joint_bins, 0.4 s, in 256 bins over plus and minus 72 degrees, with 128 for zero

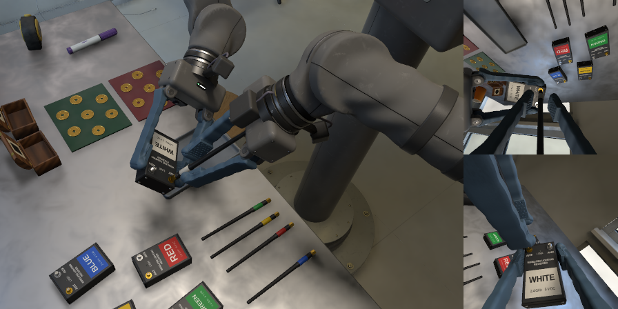R joints 101 14 -128 104 9 -49 -91, 630 106 193, 71 59 -38, 66 -38 64, 54. L joints 77 52 -77 118 -141 75 -160, 591 146 229, 56 -32 -77, 48 88 -2, 27. Camera 752 440 722, -36 -47 -81, -85 51 8

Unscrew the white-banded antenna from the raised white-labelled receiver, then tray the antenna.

128 128 128 128 128 128 128 91 128 128 128 128 128 128 128 0
